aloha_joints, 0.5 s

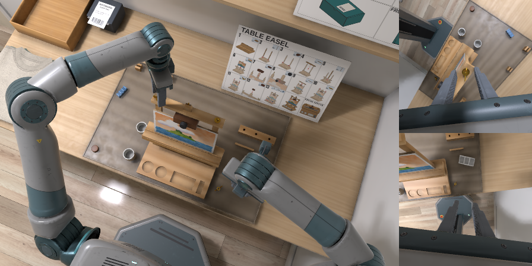R joints 130 41 -89 117 -51 100 91, 424 -180 366, 0 0 -100, -20 -98 0, 34. L joints 143 18 -139 81 151 -90 170, 578 172 357, -21 -2 -98, 68 72 -16, 44. Torso joints 613. Camera 235 -135 1455, 25 12 -96, 43 -90 0
[2.488, 0.320, -2.420, 1.407, 2.636, -1.567, 2.975, 0.34, 2.264, 0.722, -1.554, 2.040, -0.885, 1.742, 1.582, 0.27, 0.613]

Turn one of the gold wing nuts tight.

[2.485, 0.322, -2.414, 1.403, 2.632, -1.572, 2.984, 0.03, 2.265, 0.722, -1.554, 2.039, -0.885, 1.743, 1.582, 0.27, 0.613]
